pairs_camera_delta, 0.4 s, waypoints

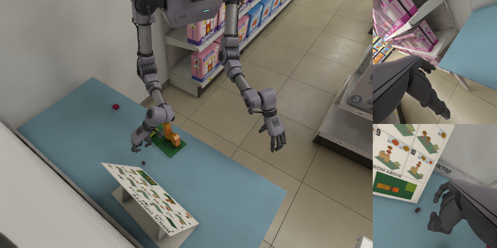R -222 124 1185, 4 61 79, -91 35 -23, 12, tips 16 27 108, 23 66 109, 5 44 75, -11 40 66, -27 38 59. L 396 79 1136, 4 61 79, -39 -72 58, 96, tips 15 12 123, 26 -105 124, 5 -106 125, -16 -106 122, -40 -102 103. Base. Camera 1121, -4 -61 -79

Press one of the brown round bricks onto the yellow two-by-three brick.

R: position x=-13 y=+24 z=+3 rotation rx=+0.8 ry=+15.4 rz=+19.4 grip=-1 thumb thumb_x=+0 thumb_y=+1 thumb_z=+0 index index_x=+0 index_y=+1 index_z=+0 middle middle_x=+0 middle_y=+1 middle_z=+0 ring ring_x=+0 ring_y=+1 ring_z=+0 little little_x=+0 little_y=+0 little_z=+0 | L: position x=+0 y=+0 z=+0 | base forward=+0 left=+0 turn_left=+0.0
